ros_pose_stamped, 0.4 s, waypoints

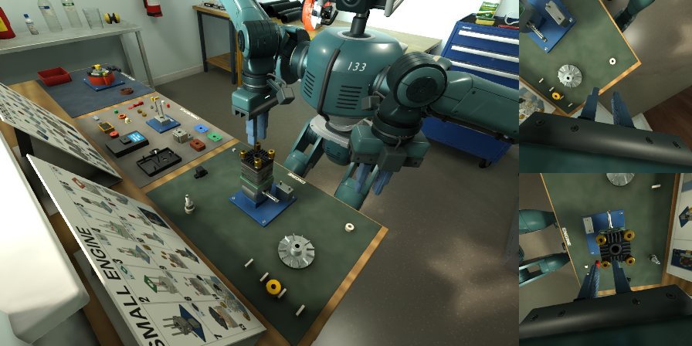R 416 -17 195, 0 0 -100, 100 4 0, 25. L 386 248 187, -1 0 -100, -59 81 0, 25. Base. Camera 791 319 528, -56 -49 -67, -67 74 2
right_pose: {position: {x: 0.4156, y: -0.0167, z: 0.1948}, orientation: {x: -0.691, y: -0.723, z: 0.000, w: 0.001}}
right_gripper: {position: 0.0245}
left_pose: {position: {x: 0.3863, y: 0.2481, z: 0.1874}, orientation: {x: 0.308, y: -0.951, z: 0.000, w: 0.003}}
left_gripper: {position: 0.0245}
base: {forward: 0.0000, left: 0.0000, turn_left: 0.000}

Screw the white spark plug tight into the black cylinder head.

right_pose: {position: {x: 0.4598, y: -0.0400, z: 0.2038}, orientation: {x: -0.563, y: -0.826, z: -0.001, w: 0.002}}
left_pose: {position: {x: 0.3866, y: 0.2480, z: 0.1875}, orientation: {x: 0.308, y: -0.951, z: 0.000, w: 0.003}}
